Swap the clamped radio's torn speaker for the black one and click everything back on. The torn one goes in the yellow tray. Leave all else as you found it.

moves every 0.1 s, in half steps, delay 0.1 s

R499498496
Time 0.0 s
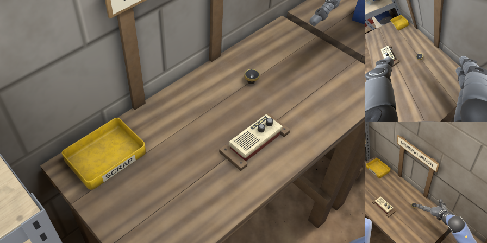C550 R580690511424563485494517598152t500408677i515590678m485590678e721688576

B500503500
B500512500
R499498496 B499524499
B499536499
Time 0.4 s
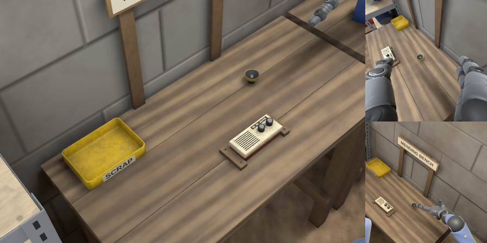C550 R577690508424563484494517598152t500408677i515590678m485590678e717688573

B499547499
B499555499
B499562498
B499566498
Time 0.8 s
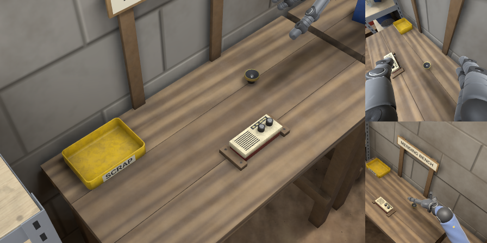C550 R560690494424563485494517598152t500408677i515590678m485590678e701688558

B499567498
B499566499
B499564499
B499558499
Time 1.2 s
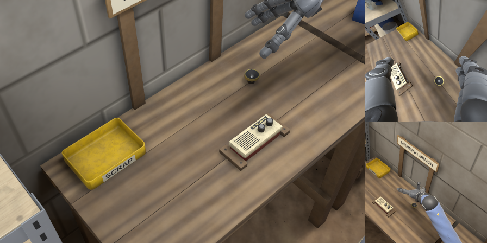C550 R540690476424563485495517598152t500408677i515590678m485590678e682688540

B499550499
B499540499
B499529499
B500517499
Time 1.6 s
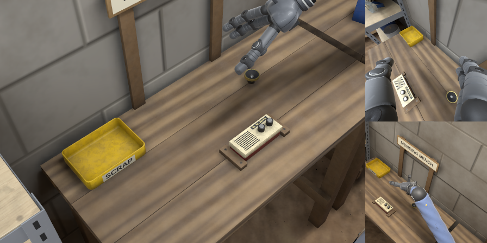C550 R527690465424563486495517598152t500408677i515590678m485590678e670689529

hold
hold
hold
hold
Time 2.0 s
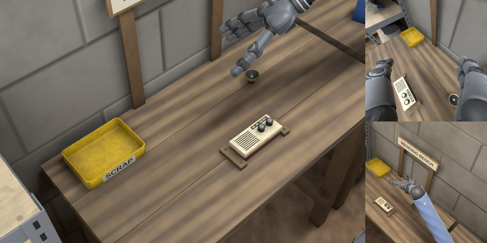C550 R526690465424563485495517598152t500408677i515590678m485590678e668689528

hold
hold
hold
hold
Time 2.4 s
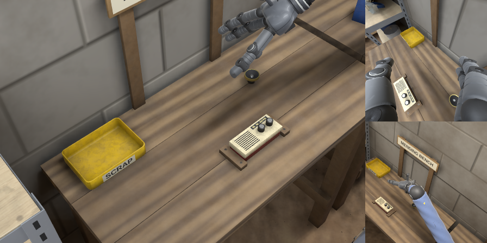C550 R526690465424563486495517598152t500408677i515590678m485590678e668688528

hold
hold
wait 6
R497496482497502497500t500503500i500497500m500497500e504480499
R493494469493506491500t500512500i500489500m500489500e498448499
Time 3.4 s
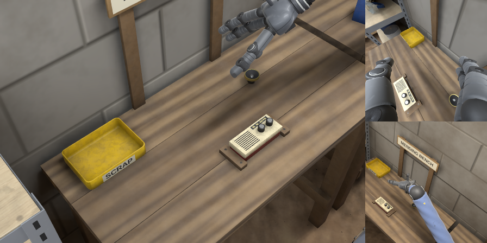C550 R526690464424564485496518598152t500409677i515589678m485589678e668687528

R490496457491514484500i500488500m500488500e474418495
R489500453494522477500t500510499i500490499m500490499e450400491
R489504447497530474500t500507499i500490499m500490499e419392483
R491506446501536473500t500506500i500489500m500489500e398394477
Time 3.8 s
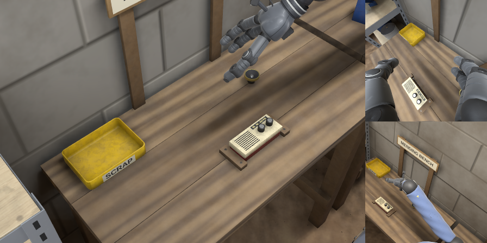C550 R524691455432573492513522597128t500423677i515574678m485574678e656667526

R494508450504536478500t500506500i500488500m500488500e402398469
R495508454506534484500t500507500i500488500m500488500e427386460
R500510456506536490500t500508500i500488500m500488500e447374452
R503512458505540496500t500508500i500488500m500488500e453370443
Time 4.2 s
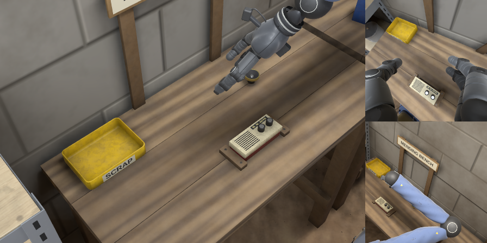C550 R523693446441580511540517590105t500432677i515559678m485559678e639642517

R505516459499540502500t500508500i500488500m500488500e467384441
R506518461489538505500t500509500i500488495m500488495e492404450
R509518466479536508500t500509500i500488490m500488490e513420459
R512520470475534509500t500510500i500487483m500486483e526432466
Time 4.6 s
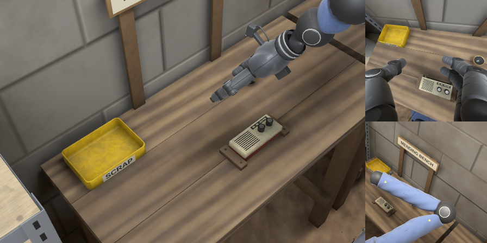C550 R525698439443580522563525574078t500442677i515543673m485543673e635620505

R513520473474534509500t500509500i500489487m500489487e531438469
R514522475471534508500t500512493i500489493m500490493e527450472
R516524481471536508500t500512487i500497498m500497498e515478487
R518526483471536508500t500512484i500495500m500495500e505502503
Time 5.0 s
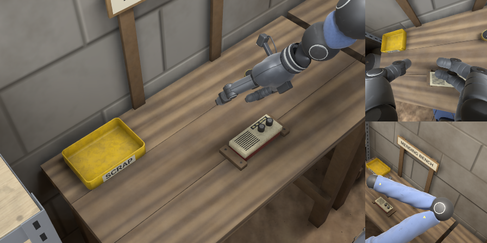C550 R528702434443580521576542549050t500458670i515530660m485530660e639608499

R519526486471538508500t500511489i500497500
R520524490472538510500t500509494m500497500
R521526494471540506500t500507498
R522526498466540499500t500500502i500495498m500495498
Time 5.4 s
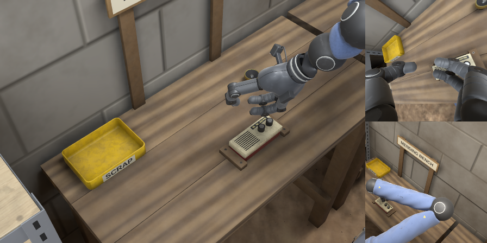C550 R532708433444580519583554516034t500470658i515527660m485527660e638610500

R521524500464538491500t500494502i500499500m500500499
R518520503464536481500t500502499m500500499e520524519
R516516506465536472500i500502501m500502501
R516514506468536467500t500505499
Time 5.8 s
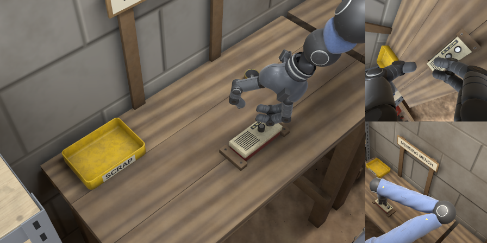C550 R536713434458590511588543480033t500470659i515526660m485526659e640614503

R517516508471538464500i500501500e487510504
R517516510476538459500e483478482
R518514512482540459500e474466472
R515510510488540464500e471458464
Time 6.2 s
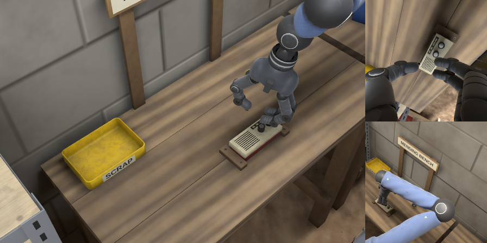C550 R541717436486599501585513449032t500472659i515527660m485526660e636611500

R513508509494532472500e476462467
R510504507500522484500e486476479
R507502504502512493500e492494494
R502500501
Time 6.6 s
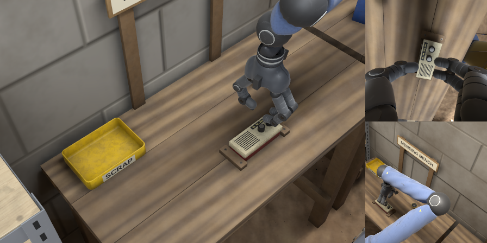C550 R544719438500600500576500435032t500472659i515527660m485526660e633606495

hold
R499498496500500500500
hold
hold
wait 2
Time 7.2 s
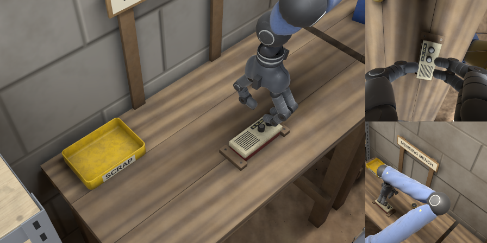C550 R544719438500600500576500435032t500472659i515527660m485526660e632606495

hold
hold
R498496494
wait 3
R499522488t500502499i500498499m500498499
R498546480t500509496i500492497m500493497
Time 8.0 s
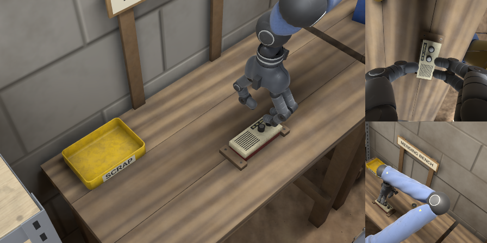C550 R543719438500600500576500435031t500472659i515526660m485526660e631607496

R497560480t500503499i500497499m500497499e466530512
R498558484t500509496i500492497m500492497e470528511
R501544489t500499501i500499501m500499501
R500524494t500497502i500502502m500502502
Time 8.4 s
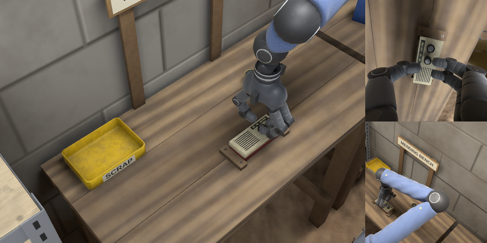C550 R543732434500600500576500435017t500480655i515520658m485520658e624612497

R499508498
Rt500497502i500503501
hold
hold
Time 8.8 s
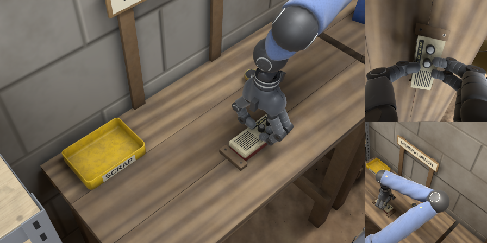C550 R543734434500600500576500435025t500475659i515523660m485523660e624613498

hold
R499500498
R500502500
hold
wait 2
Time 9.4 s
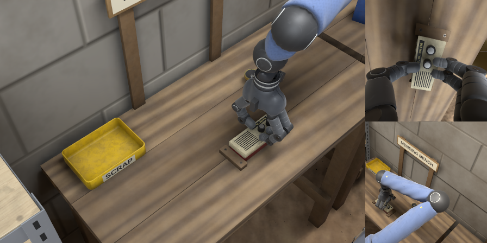C550 R543734435500600500576500435025t500475659i515523660m485523660e624613498

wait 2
Rt500506500i500495500m500495500
hold
Rt500506500i500495500m500495500
Ri500499500m500495500
Rt500503500m500495500
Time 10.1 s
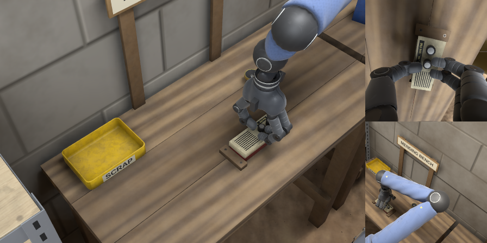C550 R543734435500600500576500435014t500482659i515519660m485518660e624613498

Rt500503500m500495500
Rt500504500m500495500
Rt500498500m500495500
Rm500495500
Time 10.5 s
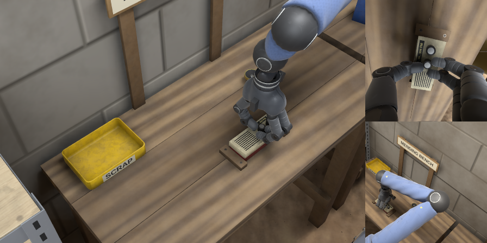C550 R543734435500600500576500435009t500484659i515520660m485512660e624613498

Rt500503497i500496498m500498498
Rt500513493i500489495m500492495
Rt500515491i500488494m500491494
R501494498t500510495i500491496m500496498
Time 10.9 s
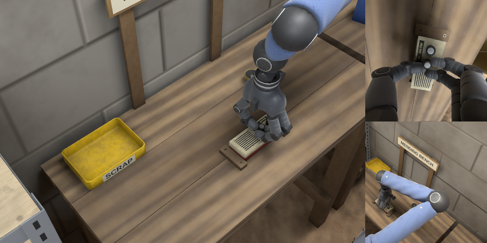C550 R543734435500600500576500435004t500486658i515519660m485505657e624613498

R501488498t500511494i500489495m500498499
R501484496t500513491i500487493m500498498
R501478496t500515489i500485491m500496497
R500470500t500517487i500482490m500494497
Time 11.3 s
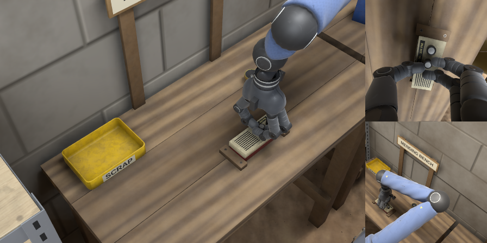C550 R543733435500600500576500435001t500487658i515519660m485501654e625613498

R498462507t500519486i500480489m500493496
R487470528t500519486i500480489
R472480556t500519488i500479490m500493497e518500503
R460494582t500516490i500481492m500495498e513508509
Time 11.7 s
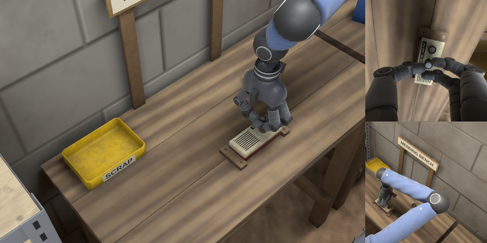C550 R541727439500600500576500435000t500488657i515519660m485500654e628611498

R455500600t500512493i500484494m500498500e508514512
R457516599e499524517
R462540585t500514491i500482492m500497498e489534520
R473558559t500516489i500480490m500495497e483540519
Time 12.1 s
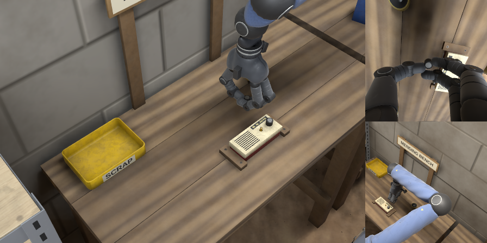C550 R532729459500600499576499435000t500488658i515520661m485500655e628615501

R484564531t500518487i500479489m500493495
R494554510t500520485i500477487m500492494
R500538500t500521484i500476487m500491494
R501518496t500519487i500477489m500492495
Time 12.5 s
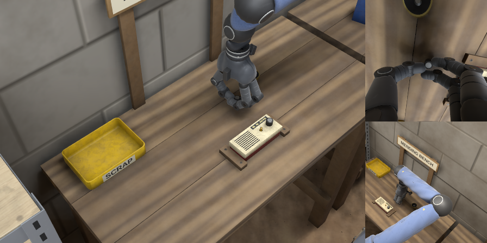C550 R529741466500600500576500435000t500488658i515520660m485499655e625622504

R501506496t500516490i500480491m500495497
Rt500513492i500483493m500498499
Rt500510494i500485494m500501500
Rm500500499
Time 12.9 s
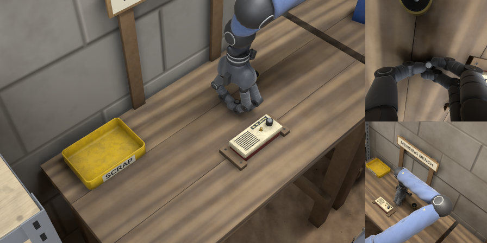C550 R530743466500600500576500435000t500488658i515520661m485499656e625622504

hold
hold
Rt500505497i500492497m500499500
R499500498t500500501i500499500m500500501
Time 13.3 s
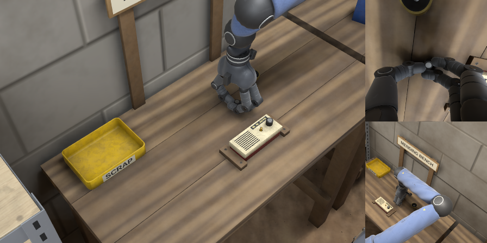C550 R529743466500600500576500435000t500488659i515520661m485500656e625622504

Rt500498500i500501500m500502500
R499498498t500497500i500503500m500503500
R499496496t500497499i500504500m500505500
R499492496t500492500i500508500m500513502
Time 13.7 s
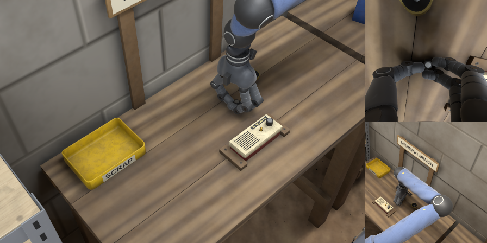C550 R529743466500600500576500435006t500484659i515523661m485503656e625622504

R501474496t500490499i500509499m500518502
R503454495500498500500t500493500i500504499m500516503
R510436485500490500500i500498499e520462484
R521430471500478500500i500494500m500505502e525454478
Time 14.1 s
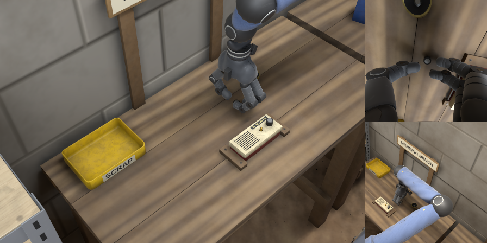C550 R530735465500600500577500437027t500475659i515529660m485521659e628618502

R539440446499468498500e530458481
R554460427499460498500e529470486
R562480416500456500500e526478491
R563494414500458500500e521486494
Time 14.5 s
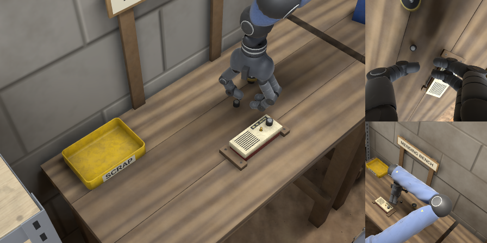C550 R540726451499600500592501460026t500475659i515524660m485523660e634609498

R554506425499468498500e510494497
R540516443499478498500e501504502
R524526466e494514510
R510532485498496499500e489522513
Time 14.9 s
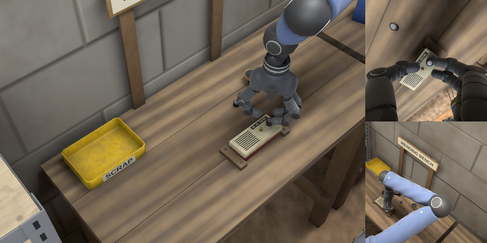C550 R549729440499600501597501476026t500475659i515524660m485523660e634609498

R500528494e491520513
R499518496
R501508496
R501502498
